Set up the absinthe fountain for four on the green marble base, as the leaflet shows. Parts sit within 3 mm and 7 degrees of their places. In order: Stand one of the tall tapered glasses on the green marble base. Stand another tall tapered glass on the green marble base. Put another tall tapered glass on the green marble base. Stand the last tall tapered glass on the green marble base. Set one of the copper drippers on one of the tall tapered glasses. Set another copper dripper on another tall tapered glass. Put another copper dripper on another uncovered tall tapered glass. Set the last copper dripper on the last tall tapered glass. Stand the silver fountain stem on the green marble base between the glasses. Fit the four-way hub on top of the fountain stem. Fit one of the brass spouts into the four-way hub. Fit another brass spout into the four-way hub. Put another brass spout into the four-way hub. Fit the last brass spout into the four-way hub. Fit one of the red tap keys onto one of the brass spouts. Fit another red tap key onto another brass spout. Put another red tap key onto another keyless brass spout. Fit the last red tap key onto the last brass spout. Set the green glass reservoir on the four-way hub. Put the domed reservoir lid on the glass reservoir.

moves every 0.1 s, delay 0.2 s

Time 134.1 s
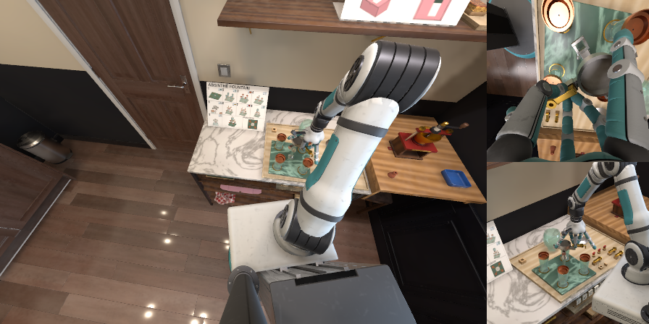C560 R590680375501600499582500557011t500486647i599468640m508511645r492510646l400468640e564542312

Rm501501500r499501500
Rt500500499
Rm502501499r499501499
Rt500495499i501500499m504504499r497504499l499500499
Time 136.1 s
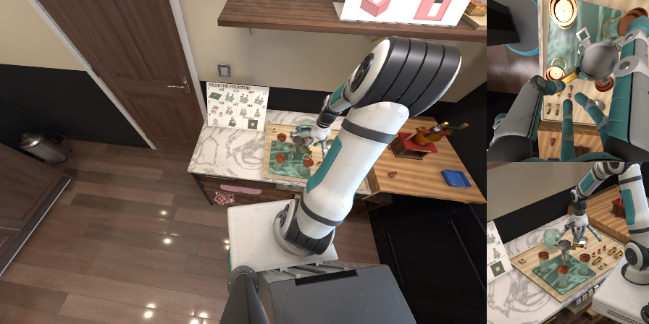C560 R597670372501600499580500560025t500479646i611464631m512516646r488516646l387464629e565539305

R548508480500488500500
R548511480500487499500
R547512479500486499500
R546512480500485500500
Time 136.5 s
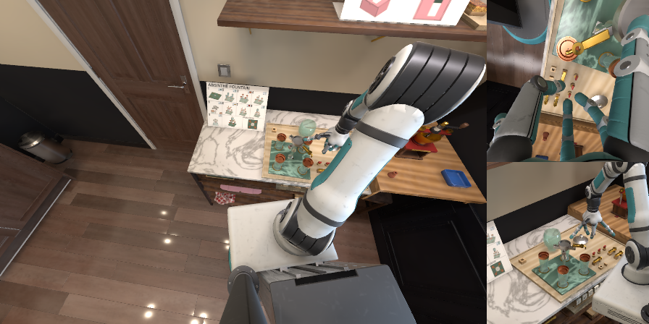C560 R617674364500600499568500573025t500479646i612464630m512516646r488516646l387464629e574541304

R546513480500485500500
R546514480500485500500
R544517481500485500500
R542522482500486500500
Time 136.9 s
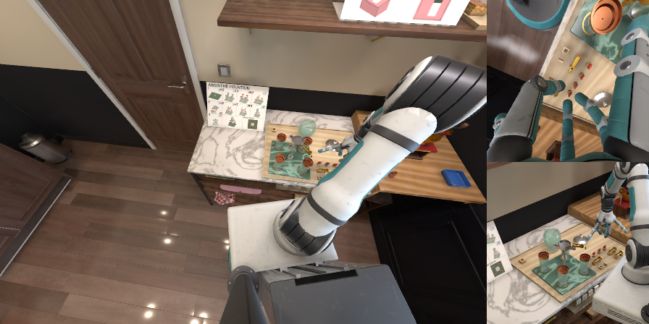C560 R637680355500600499550501587025t500479646i612464630m512516646r488516646l387464629e585546304

R538528484501486499500
R532535486501487499500
R524541489500488499500
R515546492500489499500
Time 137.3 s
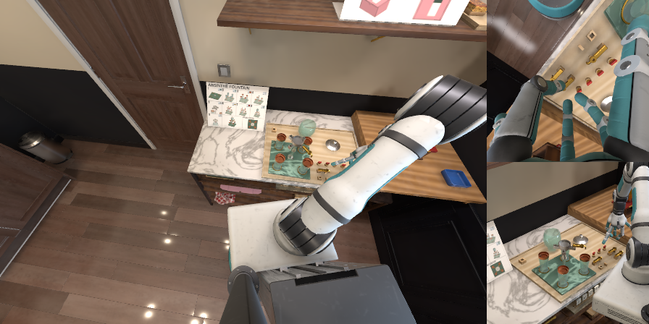C560 R654692349499600500531500595025t500479646i612464630m512516646r488516646l387464629e598556306

R508544496500491499500
R502538498500493499500
R499528499500496499500
R498518499
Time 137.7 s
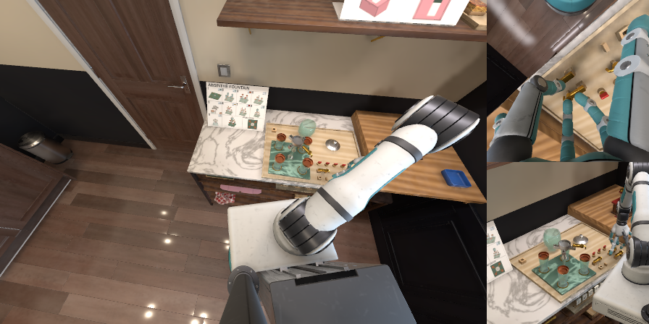C560 R659711346500600499517501599025t500479646i612464630m512516646r488516646l387464629e607569309

R499508500501500500500
R499502499
hold
hold
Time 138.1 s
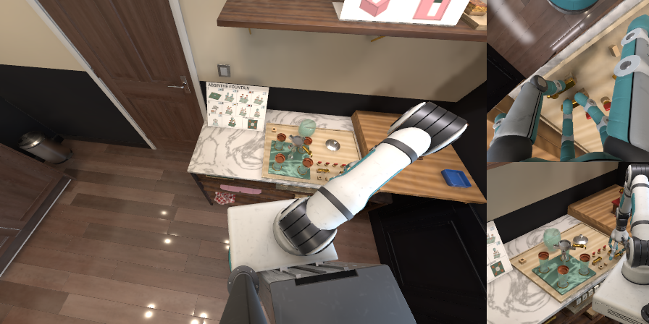C560 R659717347500600500516500599025t500479646i612464630m512516646r488516646l387464629e609573311

hold
hold
hold
R498499500
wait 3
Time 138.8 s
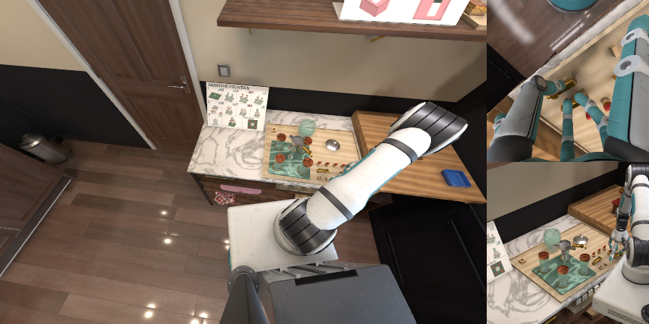C560 R658717347500600500516500599025t500479646i612464630m512516646r488516646l387464629e609573311

R499506499500499500500
R498513499
R498515499
R499511500500499499500
R499506499
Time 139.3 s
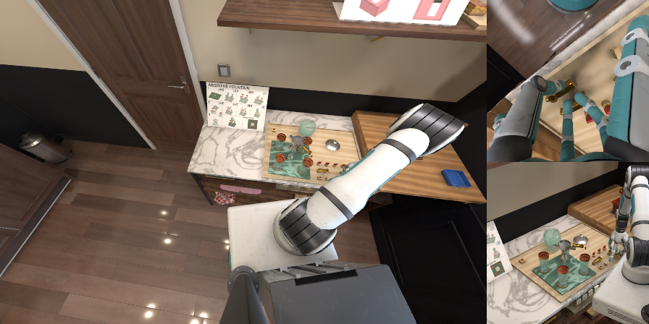C560 R658721347499600500515500599025t500479646i612464630m512516646r488516646l387464629e610576312

hold
hold
Rt500501500i501499499m499499500r501499500
Rt500504500m497496500r503496500
hold
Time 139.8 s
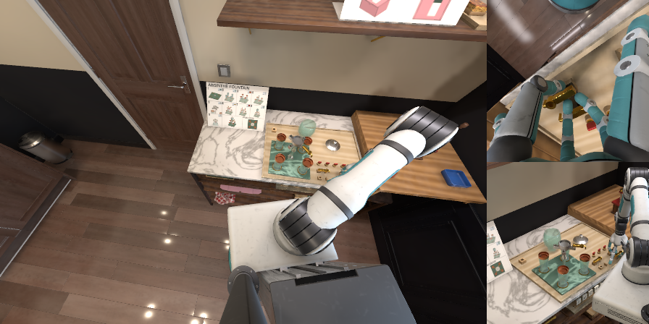C560 R658723347500600500514500599025t500480646i612464630m512516646r488516646l387464629e610577312

Rt500504500m497496500r503496500
Rt500504500m497496500r503496500
Rt500504500m497496500r503496500
Rt500501500m499499500r501499500
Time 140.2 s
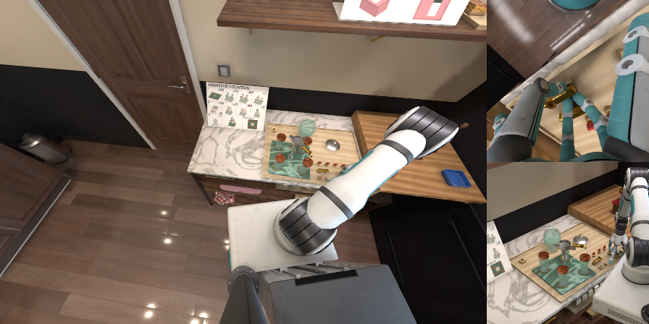C560 R658723347500600500514500599016t500484646i612463630m509513647r491513647l387464629e610577312

Rt500506496i499500501m497495496r503495496l502500502
Rt500512492i496501503m494490493r506490493l506502505
Rt500517489i493503506m491487490r509487490
Rt500516490m492488492r508488492l506502505
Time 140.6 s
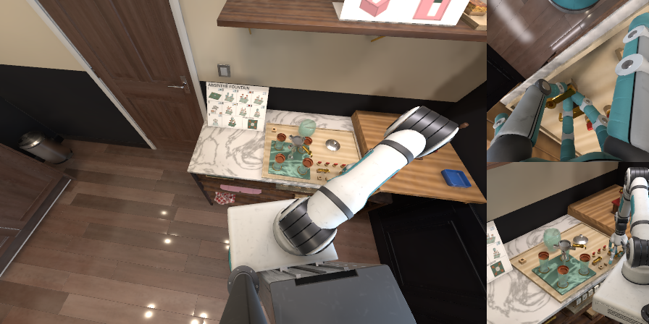C560 R658723347500600500514500599011t500485646i611463631m508511646r492511646l389464630e610577312

Ri494502505l506502505
Rt500515491i494502505m493488492r507488492l506502505
Ri494502504l506502504
Ri494502504l506502504
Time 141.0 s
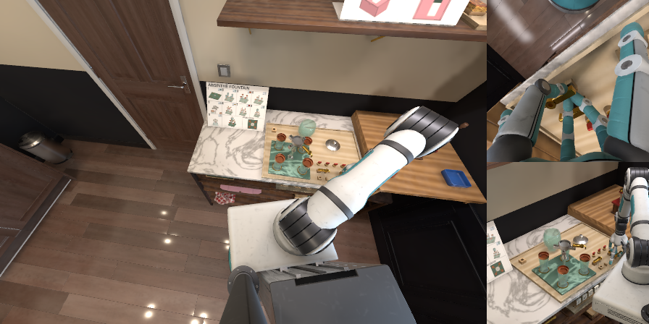C560 R658723347500600500514500599010t500486645i604466637m507511646r493511646l396466637e610577312

R499497499i494502504m494488492r506488492l507502504
R499492499i493502504l507502504
R499486499500501500500l507502504
R499478500500503500500l506502503
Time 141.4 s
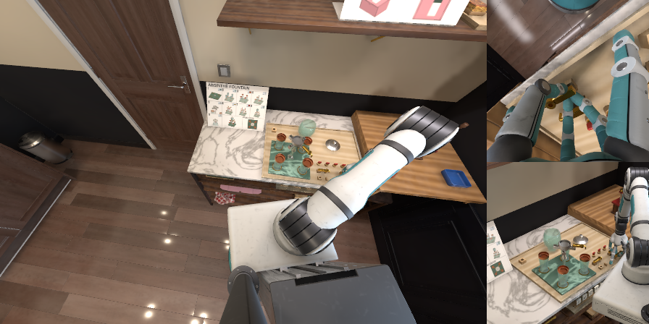C560 R658722346500600500514500599010t500486646i597469641m507510646r493510646l404469641e610576312

R496470500500507500500i497501502l505502502
R488461503500514500500i497501502
R480455506500521500500
R470456509500526500500i499500500
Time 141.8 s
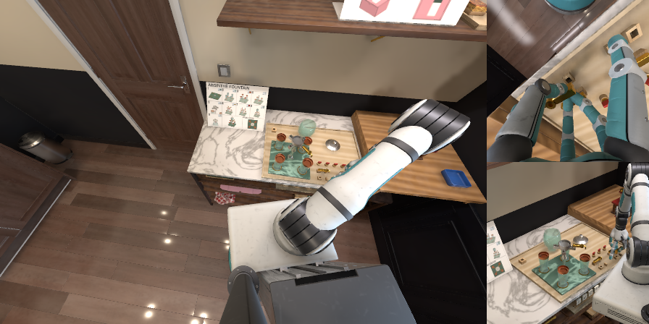C560 R656710347500600500526500597010t500486646i592470644m507510646r493510646l410471645e605567310

R463461512500528501500
R459466514500531501500
R457470515500533501500i499501500m495488493r505488493
R456474515500534501500
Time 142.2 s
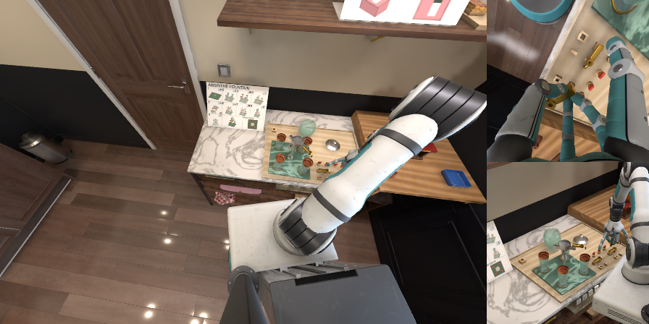C560 R644694352500600500558500582010t500486646i591470645m507510646r493510646l411471645e595556308

R456476514499534500500
R457477514499534500500
R458477514500534501500
R458477514500534501500
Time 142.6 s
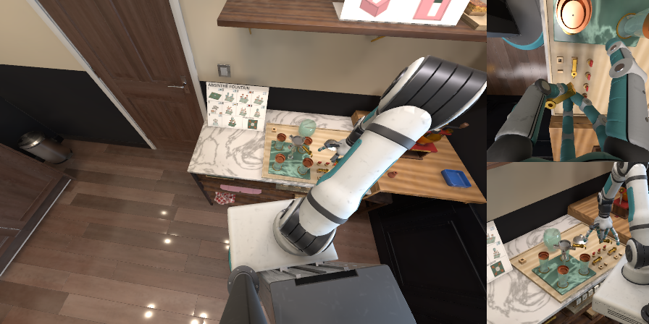C560 R623682360500600499593500537010t500486646i590471645m507510646r493510646l411471645e579545306

R458477514500535501500
R457477514500535500500
R456477514500534500500i499500500m496487492r505487492
R455476515500534501500
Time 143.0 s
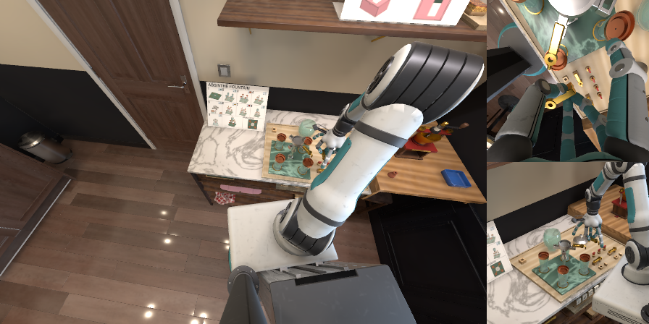C560 R604672366500600499599500486010t500486646i590471645m507510646r493510646l411471645e568539304

R455477515500533501500
R454481515500531501500
R455487515500528501500
R461498513499523501500
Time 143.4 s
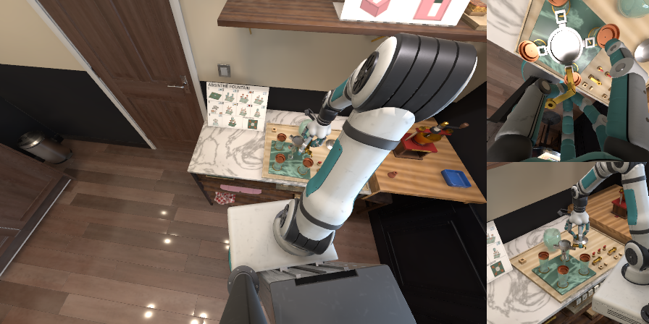C560 R585663374499600500581500441010t500486646i589471645m507510645r493510646l411471645e559535300

R469509510500518500500
R480521506500514500500
R490527502500511501500
R497523501500507501500t500516490m496487493r504487493
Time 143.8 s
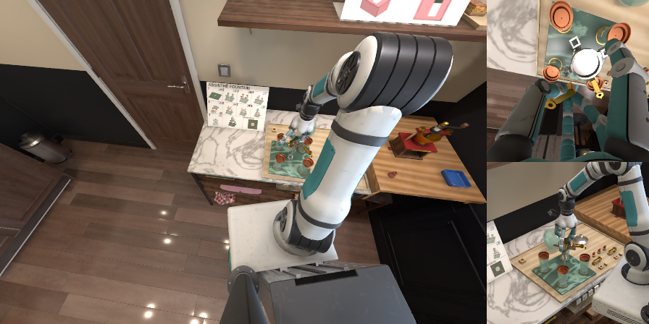C560 R571667378499600499561500420010t500486646i589471645m507510645r493510646l411471645e555537305

R500515499
R501506498
hold
R501499499
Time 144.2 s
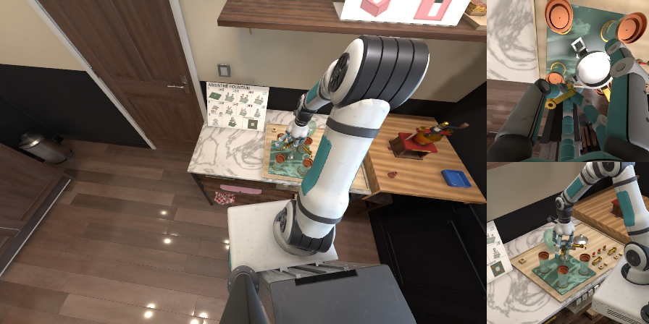C560 R570674379498600499556500417010t500486646i589471645m507510646r493510646l411471645e556539309

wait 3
R501499499
hold
hold
R501499499
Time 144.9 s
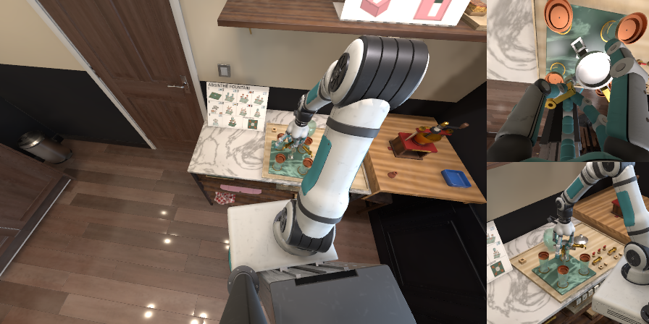C560 R570674379498600499556500417010t500486646i589471645m507510646r493510646l411471645e556539309

hold
Rm497487493r503487493
R501501499
R501503499
R501504498500500501500
R501504498
R500504499
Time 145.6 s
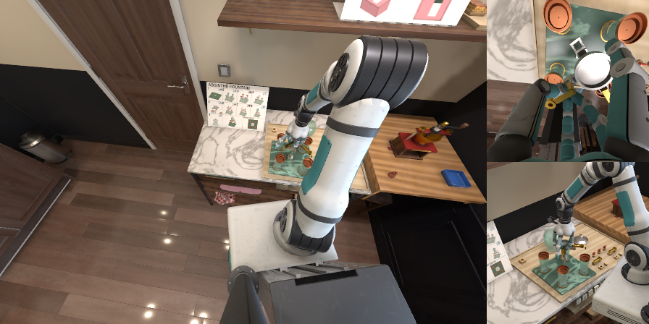C560 R570675379498600499556500417010t500486646i589471645m507510646r493510646l411471645e556540310

R500504499
R500505499
R501505499
R500504499
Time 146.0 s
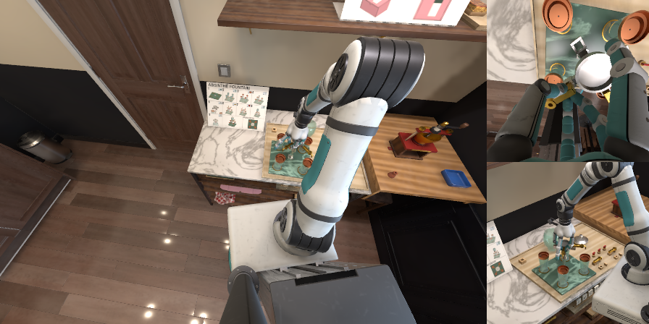C560 R570678379498600499556500417010t500486646i589471645m507510646r493510646l411471645e557541312

R500504499
hold
R501501499
hold
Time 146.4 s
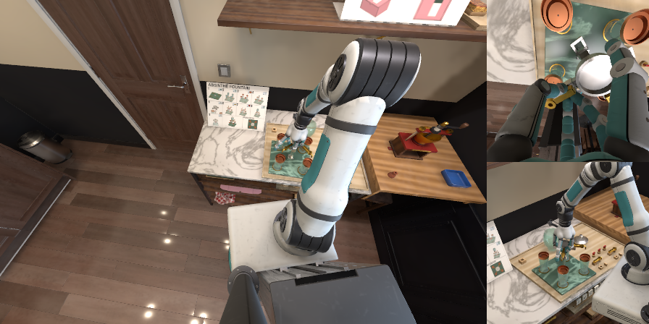C560 R570680379498600499556500417010t500486646i589471645m507510646r493510646l411471645e557542313

Rm498487493r502486493
R500499499
Rt500509496m499493497r501493497
Rt500501500m499500500r501500500
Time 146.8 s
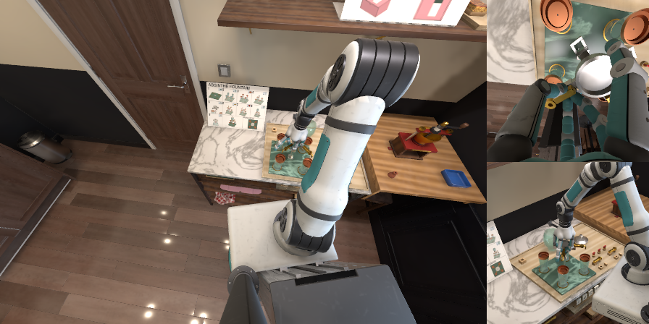C560 R570680379498600499556500417010t500486646i589471645m507510646r492510646l411471645e557542313

Rt500499500m500501500r500501500
Rm501501500
Rt500499499r499500499
Ri502499499m502501499r499501499l498499499
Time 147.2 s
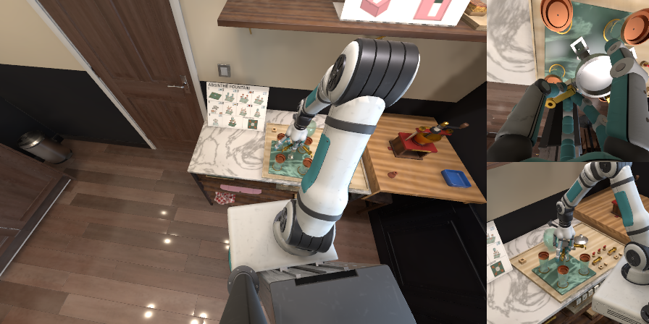C560 R570680379498600499556500417013t500484647i589471645m507512646r492511647l411471645e557542313

Rt500496500i503499499m504504500r496504500l497499499
Rt500496500m504504500
Rt500497500i504499498l496499498
Ri511496493l488496493
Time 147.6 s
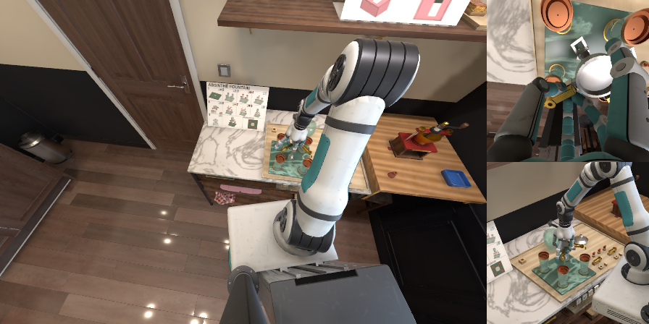C560 R570680379498600499556500417018t500481646i591471644m510513646r490513646l409471644e557542313

Ri513496492r499501500l487496492
Ri513496492l487496491
Ri512496491r500501500l489496491
Rt500500501i509497493l492497493
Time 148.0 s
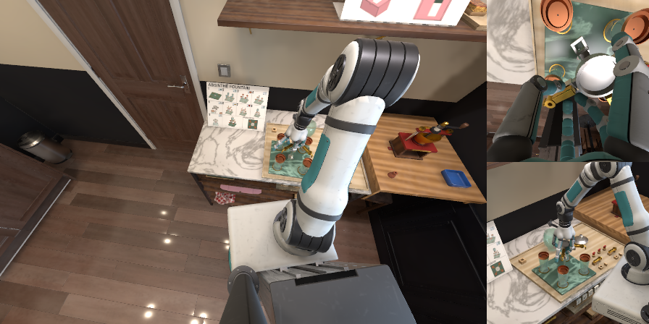C560 R570680379498600499556500417024t500479646i601467638m512516646r488516646l398467638e557542313

Rm500501501l494498495
R501495499i504499497
R501488499
R502480498500502500500
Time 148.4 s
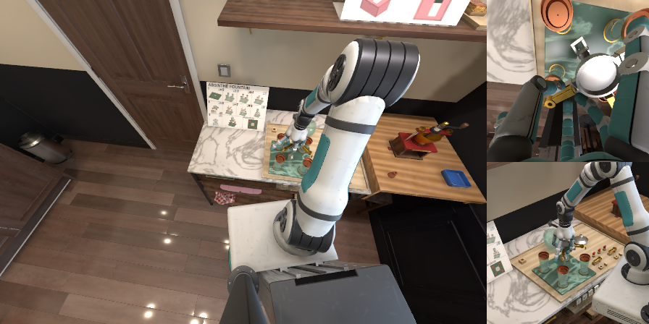C560 R570680379498600499556500417025t500479647i612464630m512516646r488516646l388464630e557541312

R505473497500504500500
R514472495500506500500
R526477492500509499500
R537486490500513499500
